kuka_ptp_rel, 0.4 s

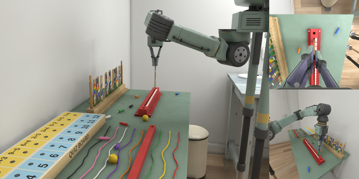R joints -32 107 75 114 -112 -96 5, 597 -200 949, 0 0 -100, -100 0 0, 2. Torso joints 610. Base. Camera 395 1236 1145, 21 -95 -23, -98 -22 0

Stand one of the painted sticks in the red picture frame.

PTP_REL {A1 0.36, A2 -1.33, A3 1.68, A4 1.24, A5 1.83, A6 1.26, A7 -0.86}
GRIP(0.2)
